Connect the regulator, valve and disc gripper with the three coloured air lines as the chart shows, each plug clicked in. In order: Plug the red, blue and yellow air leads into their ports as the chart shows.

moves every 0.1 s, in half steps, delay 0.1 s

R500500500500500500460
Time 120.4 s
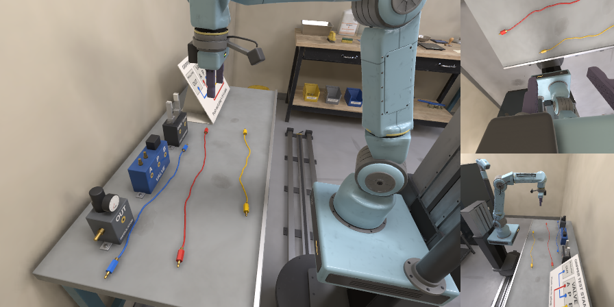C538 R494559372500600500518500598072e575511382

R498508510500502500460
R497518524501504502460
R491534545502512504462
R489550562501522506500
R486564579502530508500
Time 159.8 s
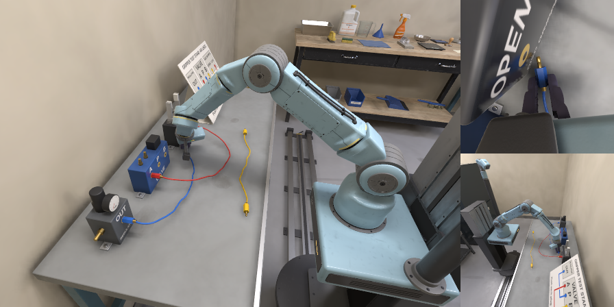C538 R460652449482590540591500542016e526553403

R503474480500492500500
R509460464500482500500
R514458452500472500500
R517462446500466500500
R519470445500464500500
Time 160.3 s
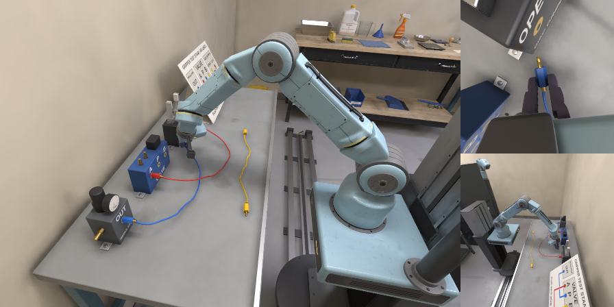C538 R462644440475590536583500556016e531545400

R519478445500464500500
R517482446500464500500
R513488451500464500500
R510492450499464498500
R508494451499466498500
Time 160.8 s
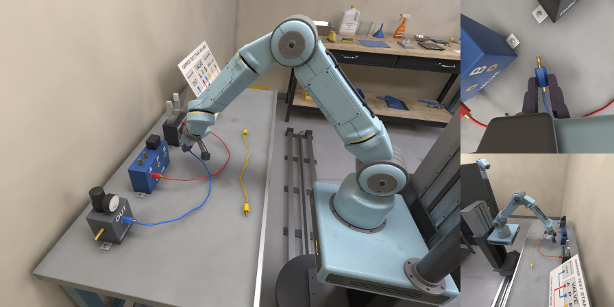C538 R467638425464590525557500582016e541534398

R504494451500466500500
R499498454500464500500
R495502455500464500500
R492504462500466500500
R487506466500472500500
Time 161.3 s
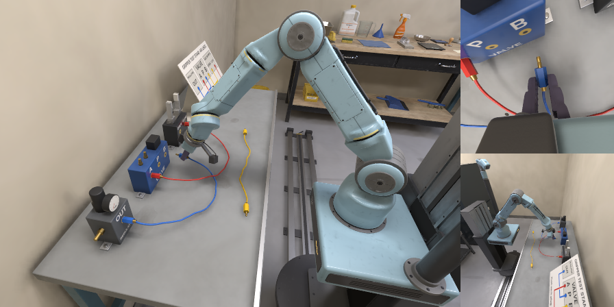C538 R466638412458590512527500596016e544533402

R488506477500482500500
R491504487498490501500
R494502492
R496500497
hold
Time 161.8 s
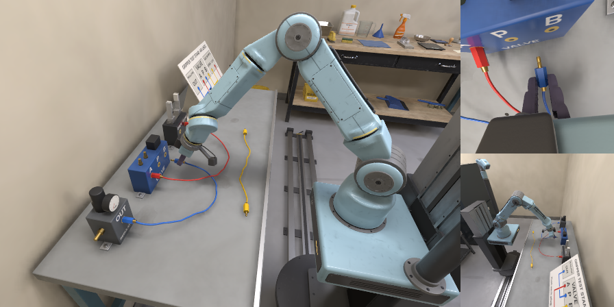C538 R464639408457590507518500598016e543535404

R499500498
hold
R500500500
hold
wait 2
R491500487e495504498
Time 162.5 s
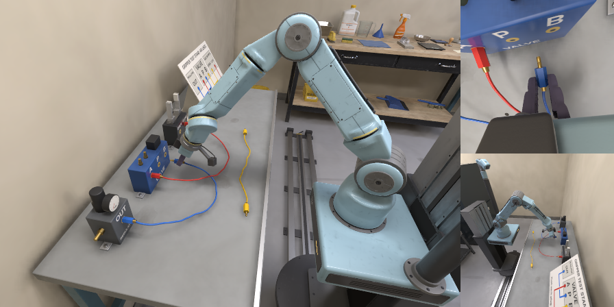C538 R464639408457590507518500598016e543535404

R482500473
R474500471
R471500474
R473500487
R479500498
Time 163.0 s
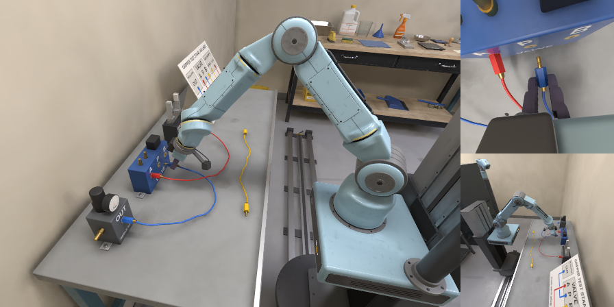C538 R459639403457590508518500598016e540537401

R481498503
R480498506
R478500505
R475500508
R479500506
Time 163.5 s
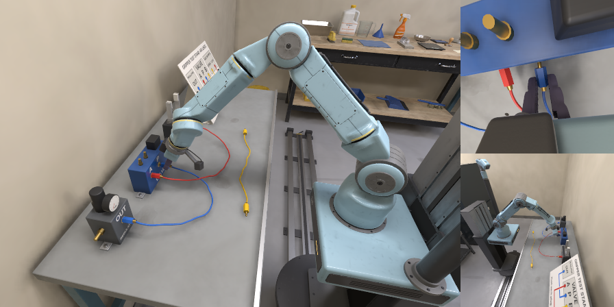C538 R453639403458590507518501598016e537540403

R483500506
R495500503
R504500503
R505500502
hold
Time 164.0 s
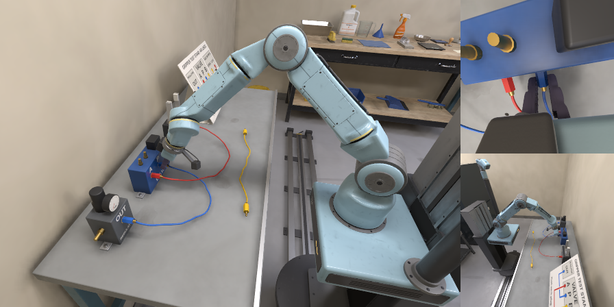C538 R451639403457590507518501598016e536541403

R505500502502500499500
hold
hold
R505500502499500498512
hold
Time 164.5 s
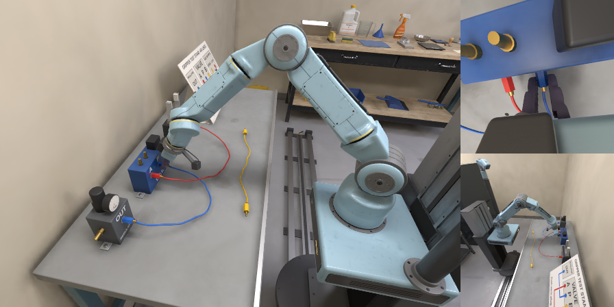C538 R451639403457590507517500599016e536541403

hold
hold
R505492502
R513480498
R525474492502494499500
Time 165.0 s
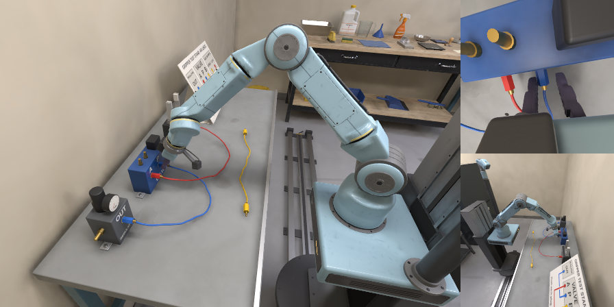C538 R452638403457590507517501599028e537540403

R539478484502482499500
R548488480500470500500
R549494482499464498500
R551498481501462497500
R552500478501462497500
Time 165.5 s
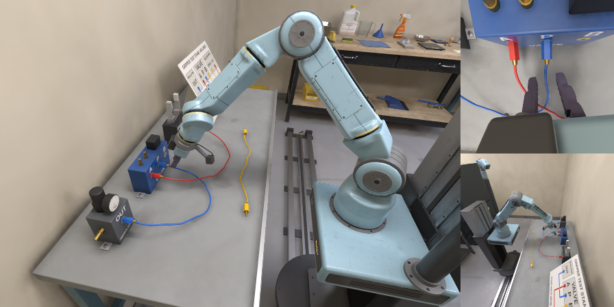C538 R462634399458591499498500600028e545534408

R553502475499460498500
R552504478499462498500
R553504480499462498500
R553504480501462497500e530510550
R553506480501462497500
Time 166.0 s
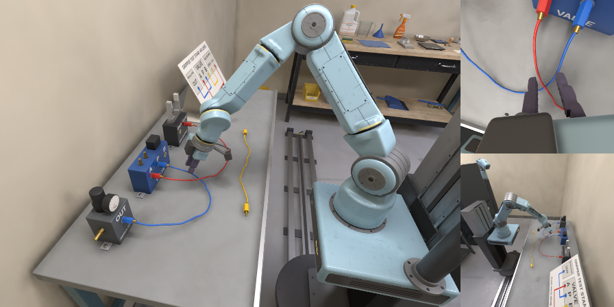C538 R478634392463591484459500591028e556534421

R552506478501462497500
R552506478500462500500
R553506480500462500500
R553506482501462497500
R553508480501460497500
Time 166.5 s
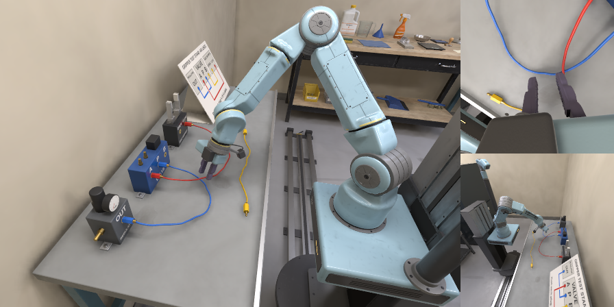C538 R491636387470592473432499573028e561536429

R553508480501462497500
R553508480502462499500
R553508480502462499500
R553510480502462499500
R551510481502462499500
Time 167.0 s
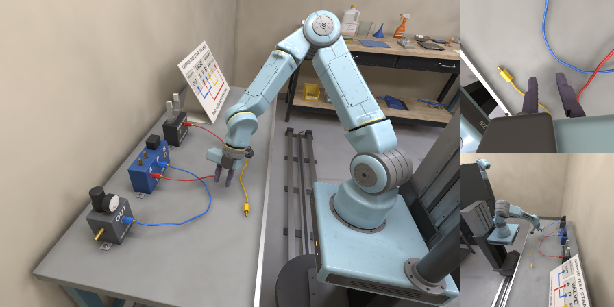C538 R507638381484593466409500541028e566540437

R553508482502462499500e506518521
R552510483502464499500
R548512484501466497500
R539510484501472497500
R526508489500486500500
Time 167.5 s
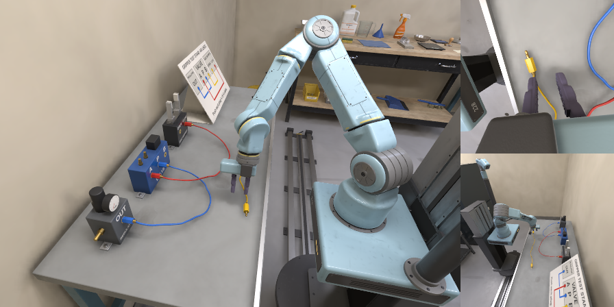C538 R519640376496593464401500511028e567543441

R517506494500494500500
R508504498
hold
R502500499
hold
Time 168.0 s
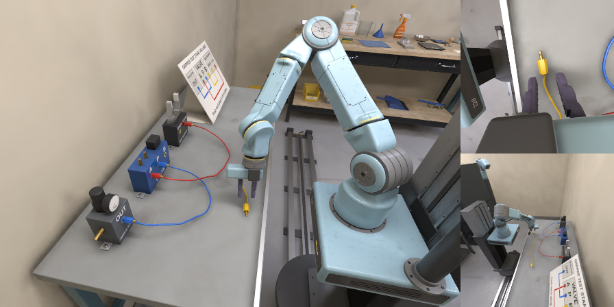C538 R523642375499593464400500503028e567544441

R500500500
hold
R499506498
R499518494
R499530489
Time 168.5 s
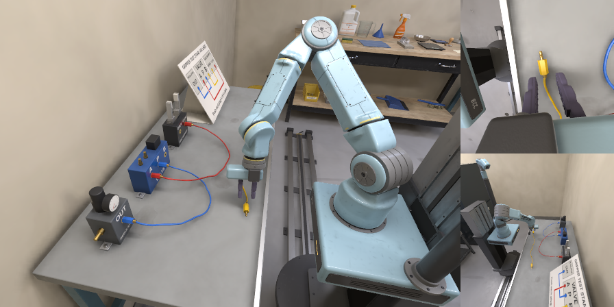C538 R524643374499593464400500503028e566544441

R499540489500502500500
R499538494
R499528498
R500516500
R500506500
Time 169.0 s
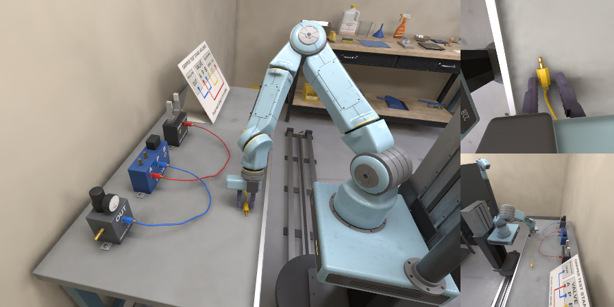C538 R523651373499593464400500504028e559547438

hold
hold
R500500500500500500472
hold
hold
hold
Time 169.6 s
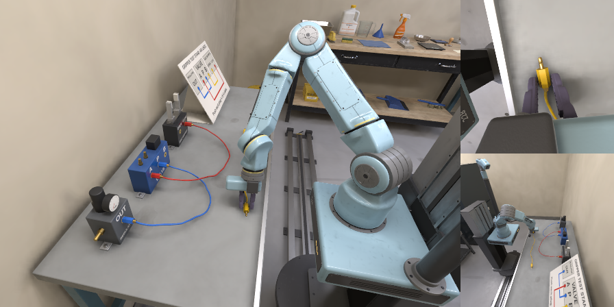C538 R523652372499593464400500504017e558547438

hold
hold
hold
hold
R492486506500504500500
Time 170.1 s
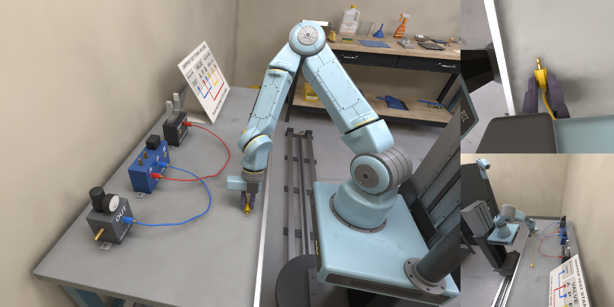C538 R523652372499593464400500504016e558547438

R483472515500510500500
R475466522500520500500
R469468527500530500500
R464470530500536500500
R463474533500538500500
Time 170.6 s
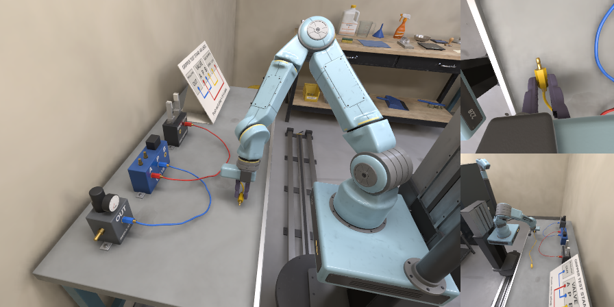C538 R517645378492593465402500522016e564543439

R459480534500538500500e518486495
R457484535500538500500e512490496
R458486537500538500500e506486490
R458488537500538500500
R458492537501538502500
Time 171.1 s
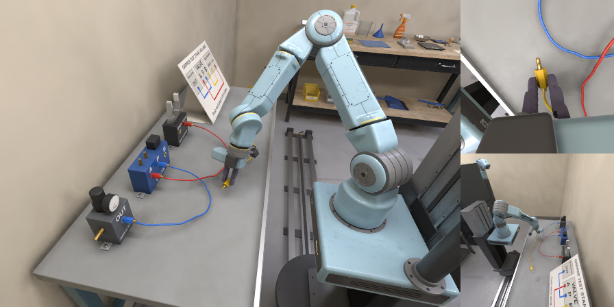C538 R506640387481593470417501555016e568539437

R458492537501538502500
R458494537500536500500
R457496538500536500500
R457496538500538500500
R460496536500538500500
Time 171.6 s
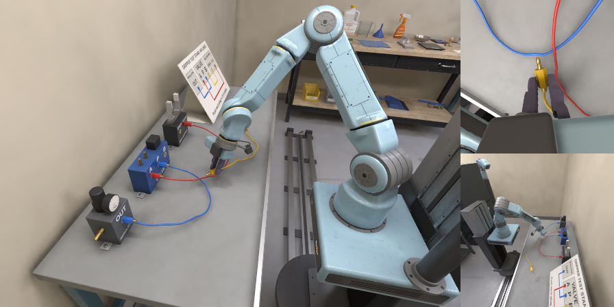C538 R495638398471593478441500581016e566536432

R458498537500536500500
R458500537501536502500
R458500537501538502500
R458500537500538500500
R457500538500538500500
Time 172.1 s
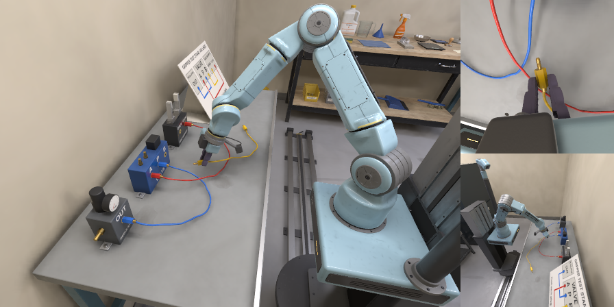C538 R483638408465593490473500596016e560534426

R458502537502538499500
R457502535502536499500
R457502535500536500500e469512482
R460504532500534500500e469514484
R462502526500530500500e471514483
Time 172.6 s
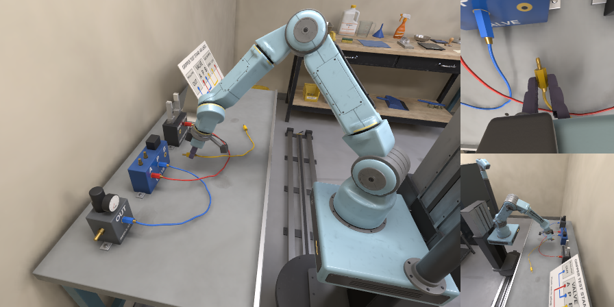C538 R471639419464593503510500599016e550537419

R469502518501520502500e478512489
R481502512e487508496
R491500505500502500500e493504499
R494500501e496502500
Re500502500
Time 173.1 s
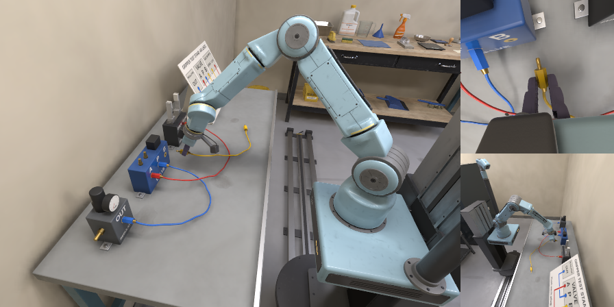C538 R466639422465593507520500598016e547539418

hold
hold
hold
hold
R494500488
R485500474
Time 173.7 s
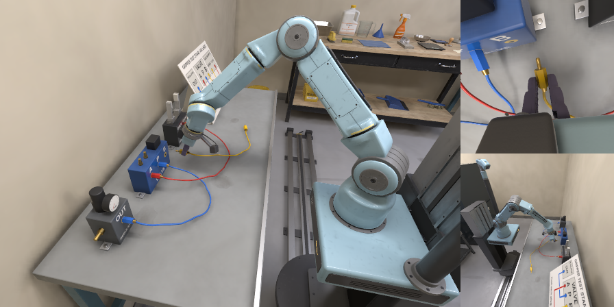C538 R466639422465593507520500598016e547539418

R473500469
R468498473500502500500
R472500485
R480500497
R481500503
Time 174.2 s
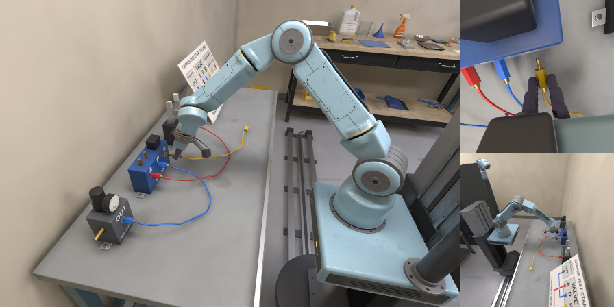C538 R459639416465593507520500598016e542541414

R479500504
R477500503
R476500506
R479500506
R482500505
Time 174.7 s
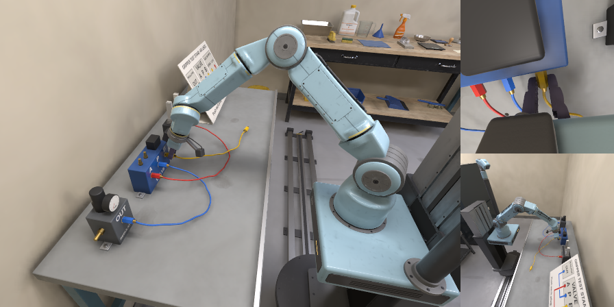C538 R455639416466594507521500598016e539544414

R493500504
R504500500
hold
hold
hold
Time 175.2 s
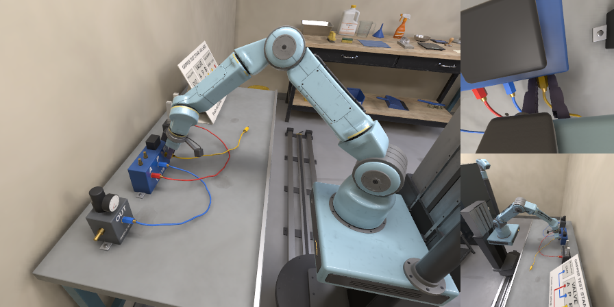C538 R454639416464593507520500598016e539544414

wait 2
R505500502500500500512
hold
R504498500
hold
R504490500
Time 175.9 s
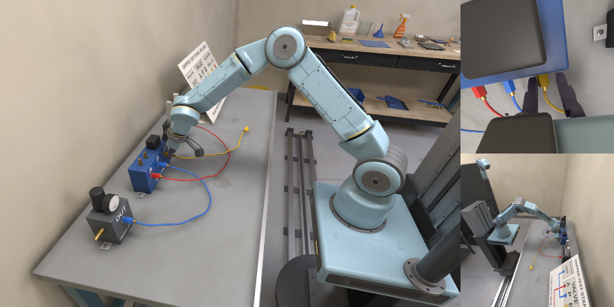C538 R454639416464593507520500598028e539544414

R511476499
R522468504502508499500
R535470520502520499500
R544478534500528500500
R550488544499534498500e528472497
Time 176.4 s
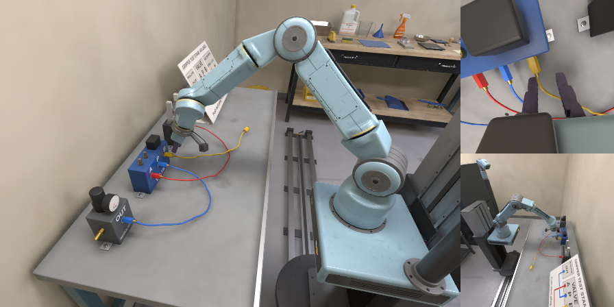C538 R460632419465593511529500596028e543538412

R549494547499538498500
R547498548500538500500
R547500548500538500500
R547502548500536500500
R546502551500536500500
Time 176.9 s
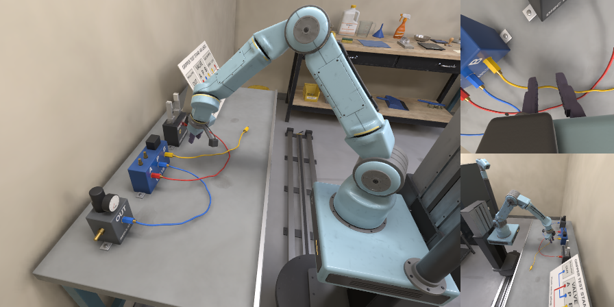C538 R473631432471593522561500579028e549532409

R546504551500538500500
R548506550499540498500
R545506549499538498500
R546506551500536500500
R549508551502538499500
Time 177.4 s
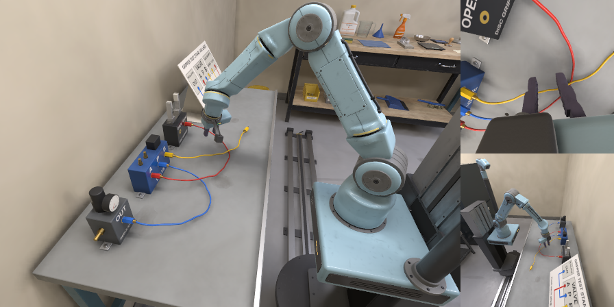C538 R488633447482593531587500550028e552529408

R548508550502538499500
R545508549500538500500
R546508551500538500500
R545508549500538500500
R545510549500538500500e503508519
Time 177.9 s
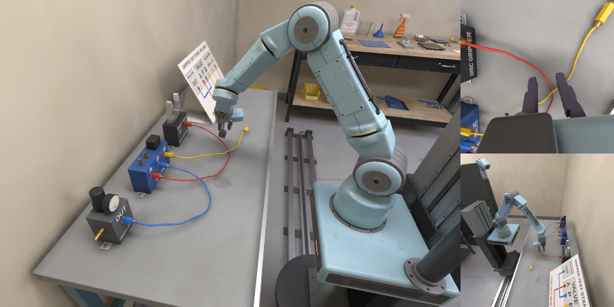C538 R499635459493593535598500520028e552530409

R546510551500538500500
R548510550500538500500
R547512548499538498500
R545512549499538498500
R545514549500538500500
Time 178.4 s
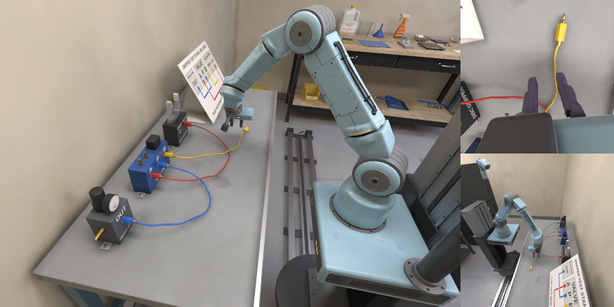C538 R512638472506593535599500484028e552532414

R546514546500536500500
R540514543500532500500
R531510534500524500500
R522508520500512500500
R513506512
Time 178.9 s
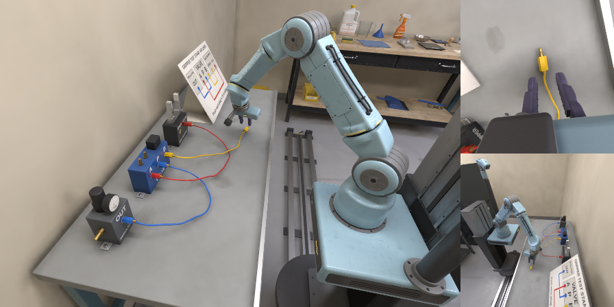C538 R522641483515593532590500457028e552536420

R505504506
R502502504
hold
hold
hold
R501510502
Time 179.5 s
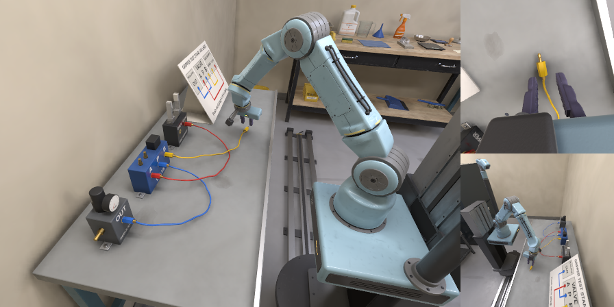C538 R524642484516593532590500456028e552537421

R500524504
R500538504
R499542503500498500500
R501536502
R500524500
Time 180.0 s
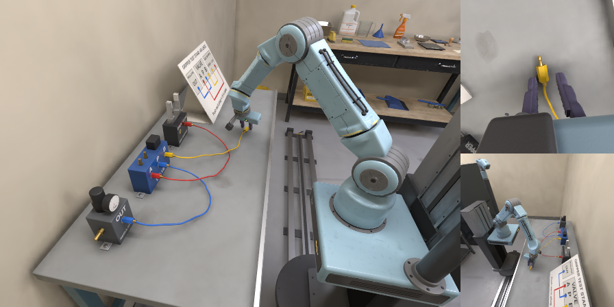C538 R524650485515593532590500457028e548542424

R500510500
hold
hold
R500500500500500500472
hold
hold
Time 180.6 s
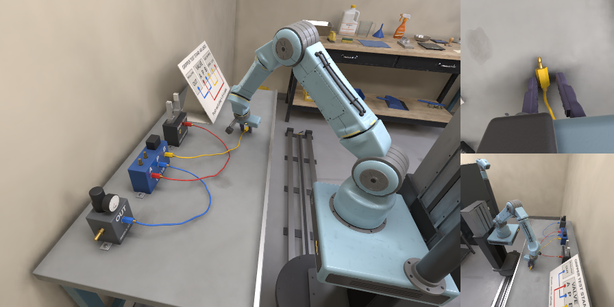C538 R524652485515593532590500457028e548543424

hold
hold
hold
hold
hold
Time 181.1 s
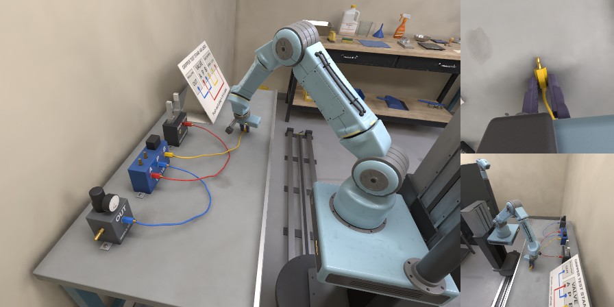C538 R524652485515593532590500457016e548543424

R491484496500496500500
R481468489500490500500e512482489
R471458483500478500500e518474486
R467456479500468500500e520470483
R463460476500462500500e519472484
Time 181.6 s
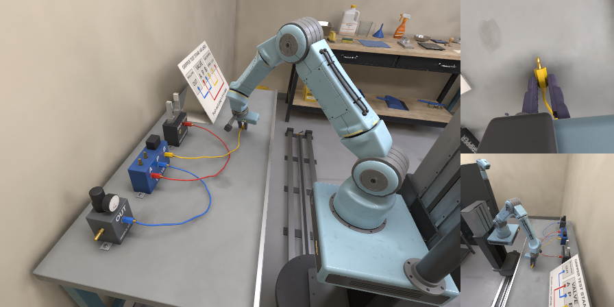C538 R520646483513593533594500465016e550540422

R462466474500462500500e517476485
R463470472500462500500e516480487
R463476472500462500500e515482490
R464480473500462500500e515486494
R464484473500462500500
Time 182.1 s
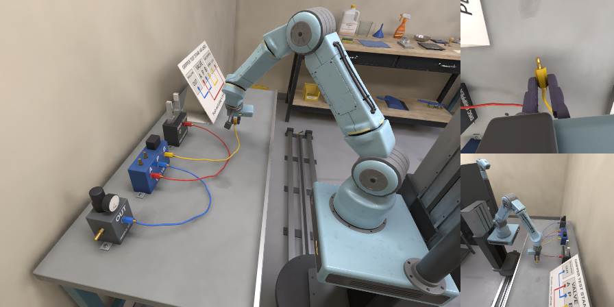C538 R510637476500593536600500501016e554533418

R464484473501462502500
R462486474501462502500
R463492476500460500500
R465494475500462500500
R464496478500462500500
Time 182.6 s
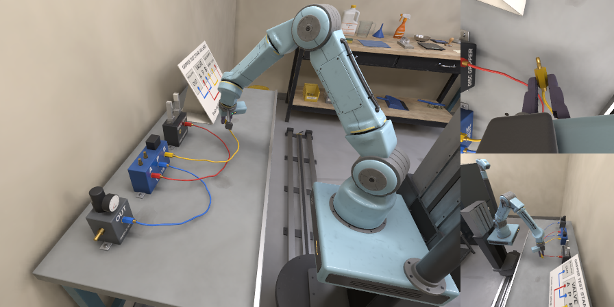C538 R500633469487593534593500536016e557531418

R464498478500462500500
R465502480500460500500
R466502482500462500500
R465504484498462501500
R466504486498462501500
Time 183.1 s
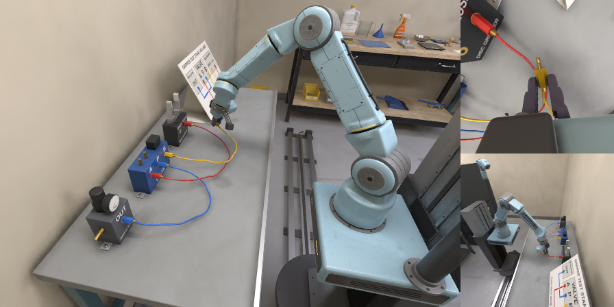C538 R489633463475593526572500570016e559534424

R467506488500462500500
R467508488501462502500
R469512491501462502500
R470512495500462500500
R469512496500462500500e505538545
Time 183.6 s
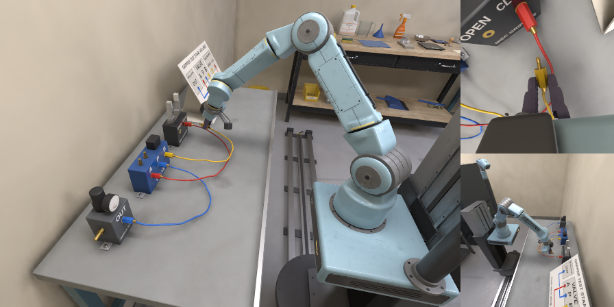C538 R480636460467593515542500591016e560541433

R471512497500464500500
R479512499500476500500
R484510499500488500500
R489506501
R495502503500498500500
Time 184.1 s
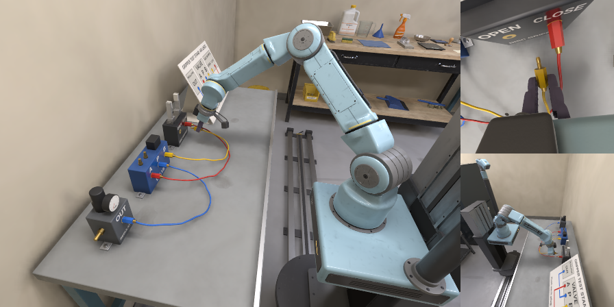C538 R474638460465593508520500598016e559547440

R498500501
hold
hold
hold
hold
R491500487
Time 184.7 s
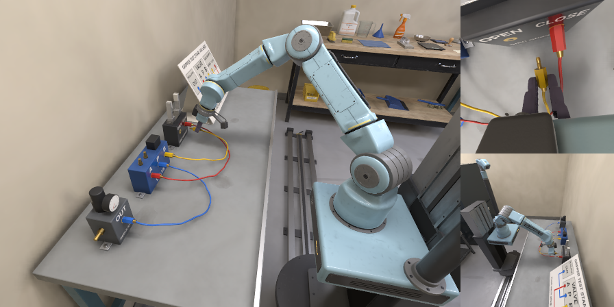C538 R474639460465593507520500598016e559548440

R482500473
R473502469500498500500
R468502473
R473500487
R478500496
